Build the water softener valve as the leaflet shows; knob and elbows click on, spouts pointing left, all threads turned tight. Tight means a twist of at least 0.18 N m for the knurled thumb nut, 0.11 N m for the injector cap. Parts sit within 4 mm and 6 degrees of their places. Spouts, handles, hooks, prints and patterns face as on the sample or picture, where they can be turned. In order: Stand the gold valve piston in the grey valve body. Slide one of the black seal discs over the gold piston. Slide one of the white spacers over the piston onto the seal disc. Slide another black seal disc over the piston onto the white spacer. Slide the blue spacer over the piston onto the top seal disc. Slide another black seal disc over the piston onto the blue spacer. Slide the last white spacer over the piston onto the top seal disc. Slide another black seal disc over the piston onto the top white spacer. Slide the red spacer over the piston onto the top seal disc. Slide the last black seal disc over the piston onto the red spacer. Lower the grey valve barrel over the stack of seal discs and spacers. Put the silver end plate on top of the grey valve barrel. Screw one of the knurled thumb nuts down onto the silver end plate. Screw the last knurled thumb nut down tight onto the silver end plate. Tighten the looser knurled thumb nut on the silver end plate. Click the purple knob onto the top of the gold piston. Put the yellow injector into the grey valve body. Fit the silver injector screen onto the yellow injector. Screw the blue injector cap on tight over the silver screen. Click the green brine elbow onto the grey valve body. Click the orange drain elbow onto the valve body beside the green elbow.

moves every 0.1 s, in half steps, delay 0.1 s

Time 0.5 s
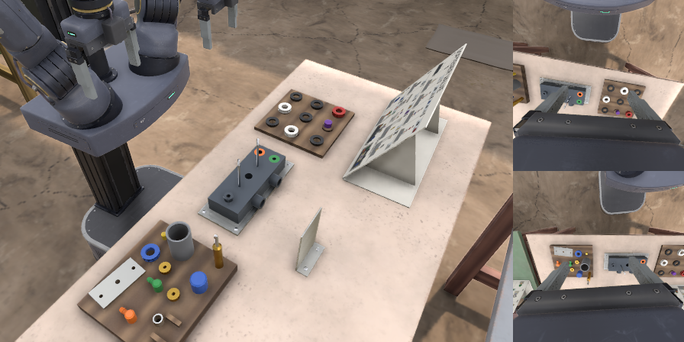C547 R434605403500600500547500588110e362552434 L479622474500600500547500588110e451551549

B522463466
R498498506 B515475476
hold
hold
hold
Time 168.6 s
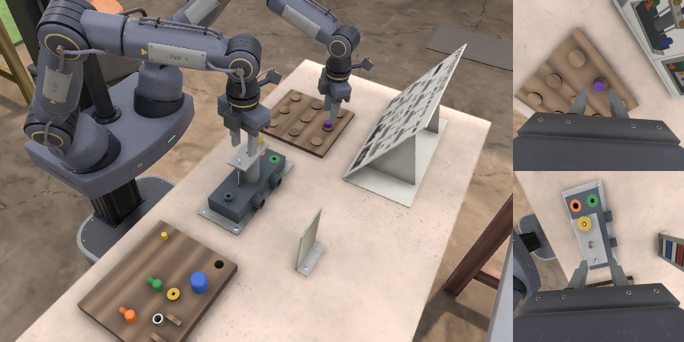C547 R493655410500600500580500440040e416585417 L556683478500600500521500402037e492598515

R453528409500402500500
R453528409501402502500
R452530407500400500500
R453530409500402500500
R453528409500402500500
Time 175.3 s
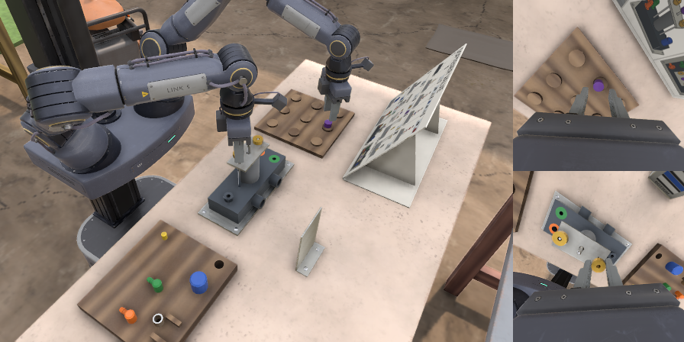C547 R492659412500600500509500400025e416601390 L556683478500600500521500402037e492598515

hold
hold
R497498499
R496498498
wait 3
R500502500
R500508500
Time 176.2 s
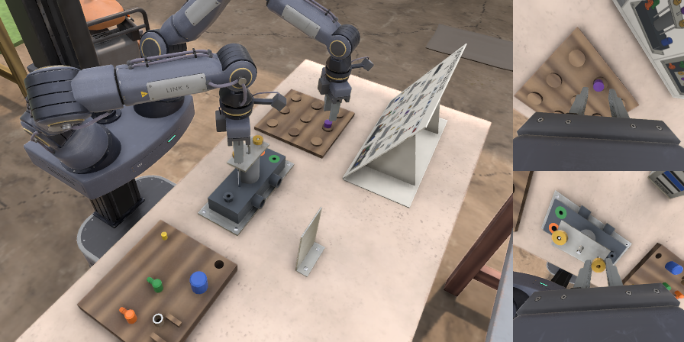C547 R491659411500600500509500400025e416601389 L556683478500600500521500402037e492598515

R498512501
R497514499
R497514499
R497514499
hold
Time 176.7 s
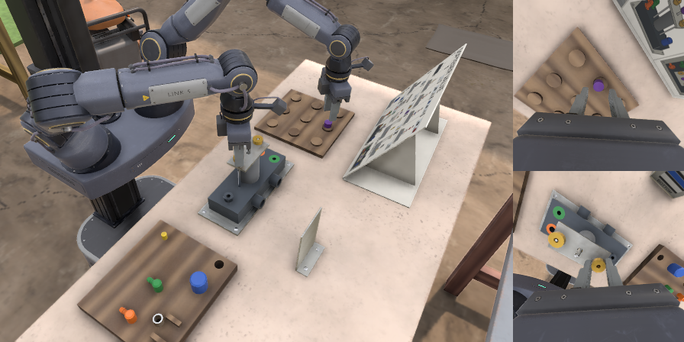C547 R492663411500600500509500400025e416602389 L556683478500600500521500402037e492598515

hold
R497504502500544500500e502500503
R497504502500590500500
R497504502500608500500
R497504502500612500500
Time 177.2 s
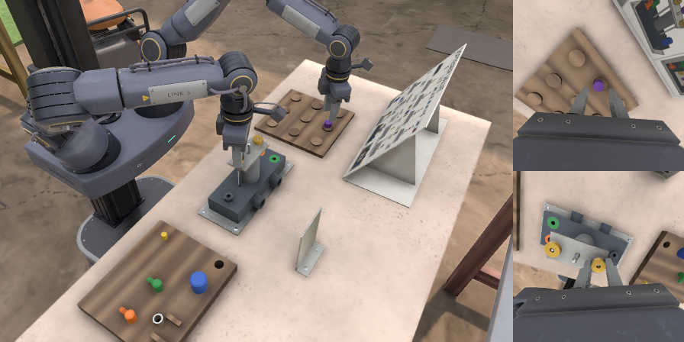C547 R492663411500600500467500405025e416599391 L556683478500600500521500402037e492598515

R497504502500610500500
R497504502500612500500
R498504504500612500500
R498504504500612500500
R498504504500610500500e503492515
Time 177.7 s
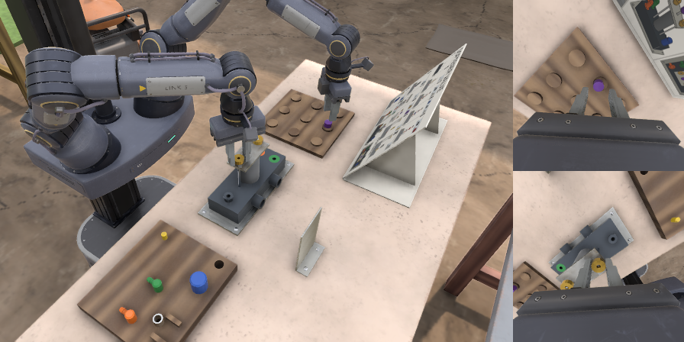C547 R492663411500600500405500469025e415595395 L556683478500600500521500402037e492598515

R499504503500608500500
R499504503500610500500
R499504503500610500500
R499504503500614500500
R499504503500612500500
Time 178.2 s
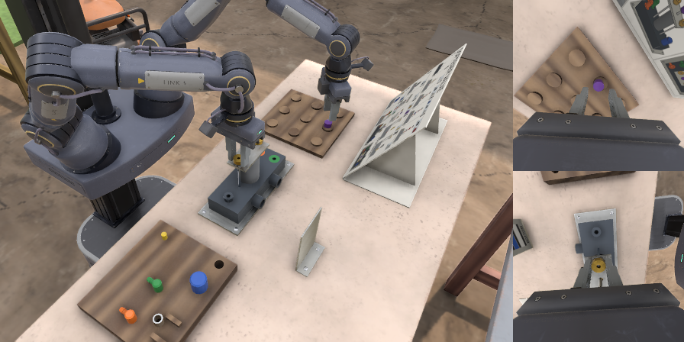C547 R491663411500600500423500564025e415592401 L556682478500600500521500402037e492598515

R499504503500610500500
R499504503500612500500
R501506502500612500500
R501506502500612500500
R501506502499610498500
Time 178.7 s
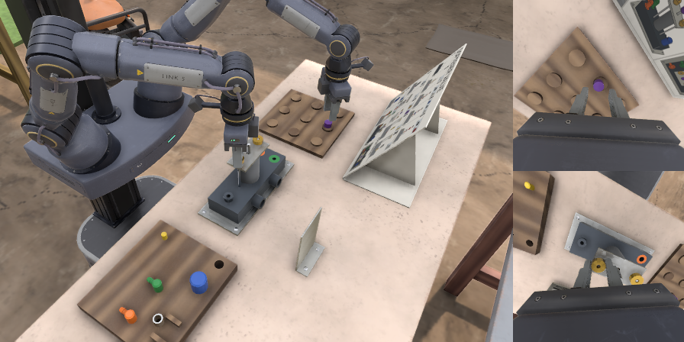C547 R491663411499600500516500599025e415588407 L556682478500600500521500402037e492598515

R500506500499612498500
R500506500500612500500
R500506500500610500500e506496517
R500506500498612501500
R500506500498610501500
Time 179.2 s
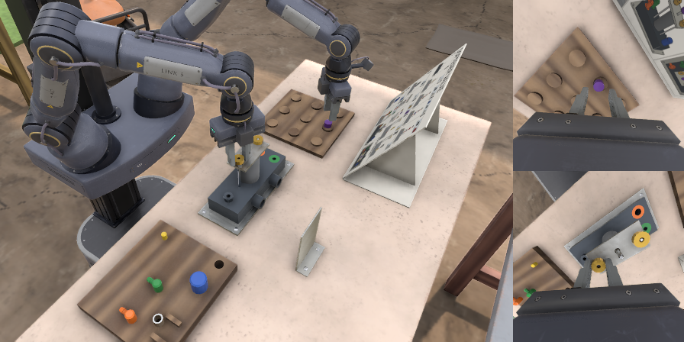C547 R491663411500600500593500538025e415586413 L556682478500600500521500402037e492598515

R500506500499610498500
R498506501499612498500
R498506501500610500500
R498506501500610500500
R498506501500612500500
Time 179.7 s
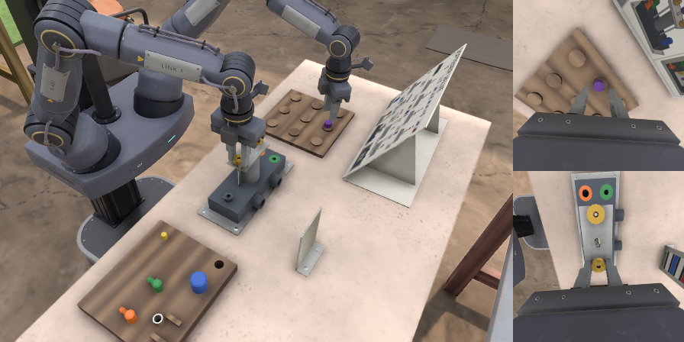C547 R492663411500600500581500441025e416584420 L556683478500600500521500402037e492598515

R498506501500602500500
R498506501498566501500
hold
R498506501500504500500
hold
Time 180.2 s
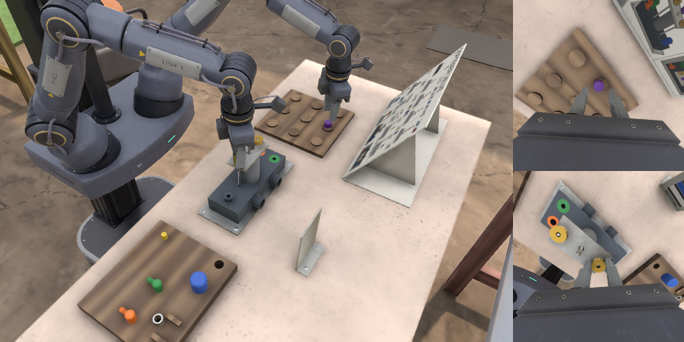C547 R492663411500600500524500403025e417584425 L556683478500600500521500402037e492598515

R497506502500502500510
R497506502500502500507
R497506502500500500500
hold
hold
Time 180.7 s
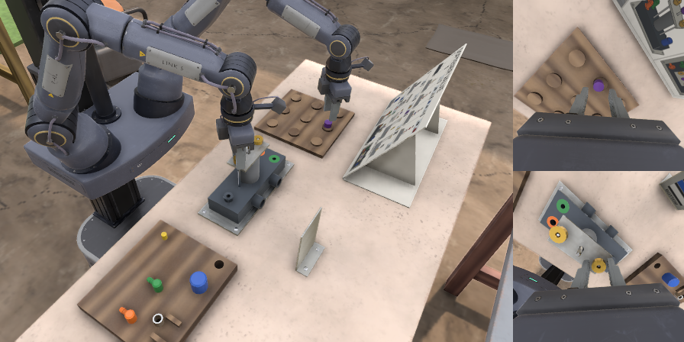C547 R492664411499600500523500403032e417584425 L556683478500600500521500402037e492598515

hold
R497498499500492500500
R499498498500454500500
R499498498500414500500
R497498499502394499500
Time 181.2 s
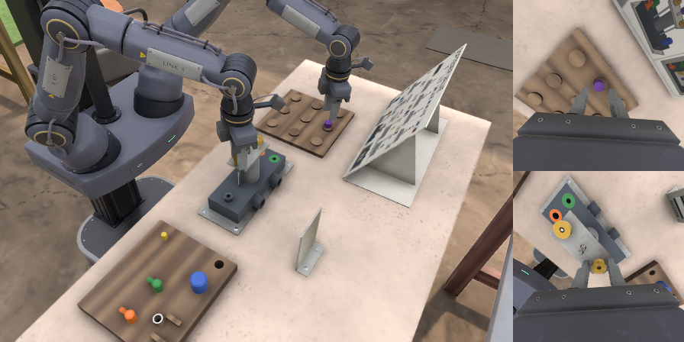C547 R492664411499600500545500411032e417584424 L556683478500600500521500402037e492598515

R496498500502392499500
R497498499500390500500
R498498501500392500500e498508468
R498498501500390500500
R497498499500390500500
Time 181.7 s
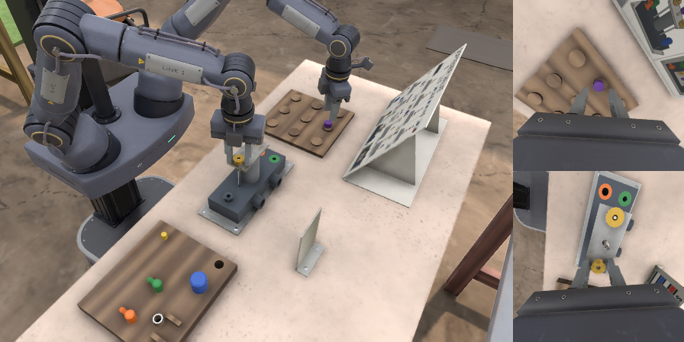C547 R492664411500600500600500491032e416585417 L556682478500600500521500402037e492598515

R497498499500392500500
R497498499500390500500
R497498499500390500500
R498500501501392502500
R498500501501390502500
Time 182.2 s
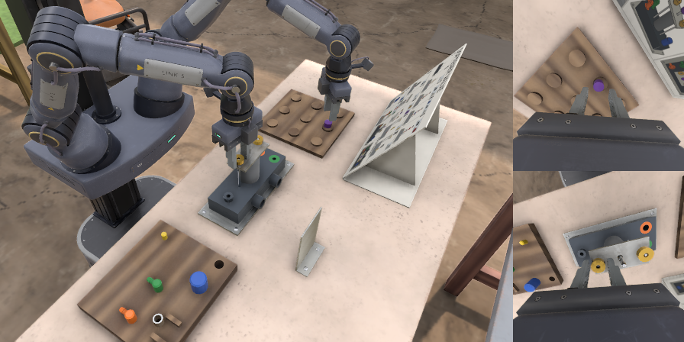C547 R492663411500600500560500580032e415587410 L556683478500600500521500402037e492598515

R497498499500388500500
R497498499500390500500
R497498499500392500500
R498498501500392500500
R497498499500390500500
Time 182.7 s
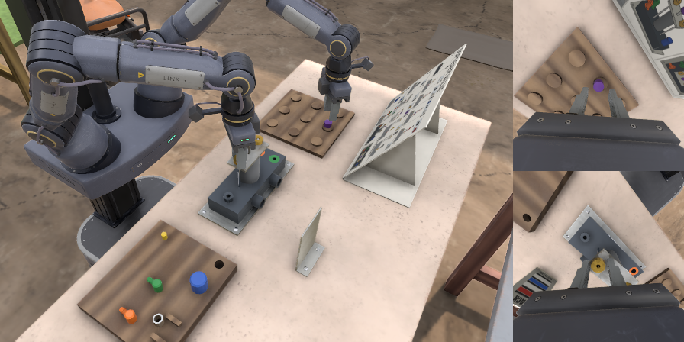C547 R492663411500600500462500593032e415589404 L556683478500600500521500402037e492598515

R497500499500390500500e503520472
R498500501500390500500
R498498501500388500500
R498496501500392500500
R497498499501390502500
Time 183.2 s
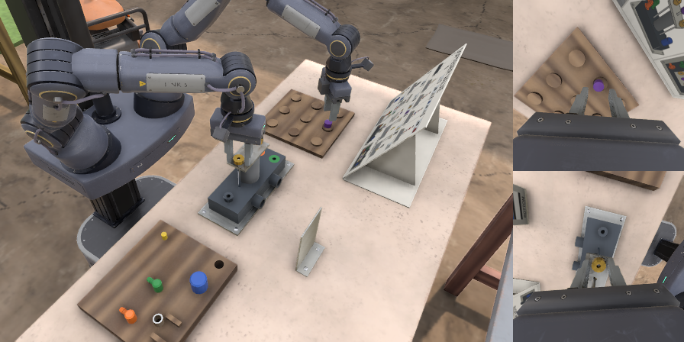C547 R492663411500600500401500516032e415594398 L556683478500600500521500402037e492598515

R497500499501390502500
R498500501500392500500
R496498500500390500500
R497498499502388499500
R497498499502390499500e505524475
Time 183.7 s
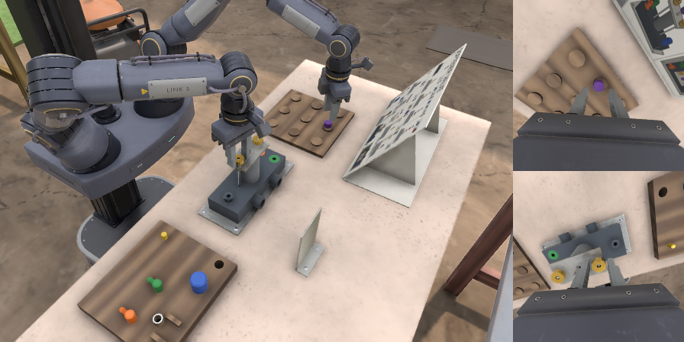C547 R492663411499600500436499424032e416598393 L556683478500600500521500402037e492598515

R498498501500392500500
R498500501500398500500
R498500501500434500500
hold
R498498501500496500500
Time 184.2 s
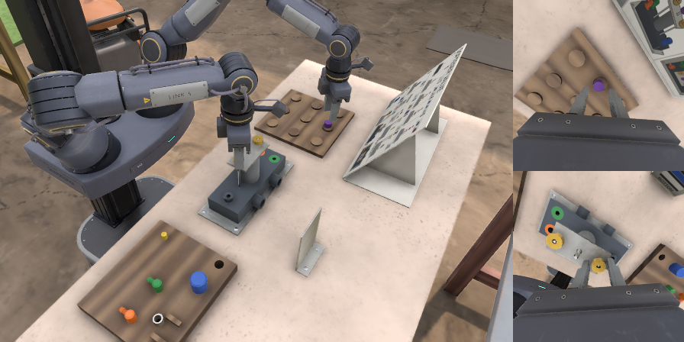C547 R492663411500600500509500400032e417602388 L556683478500600500521500402037e492598515

R497498499500500500482
hold
hold
hold
hold
hold
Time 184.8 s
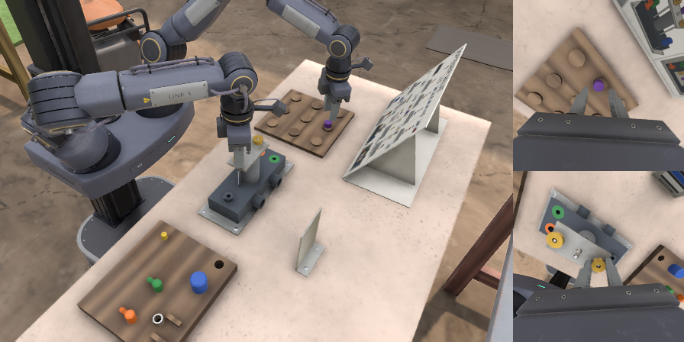C547 R492663411500600500510500400025e417602388 L556683478500600500521500402037e492598515

R498500501500508500500
R498500501500546500500
R498500501500586500500
R498500501499604498500
R498500501499608498500
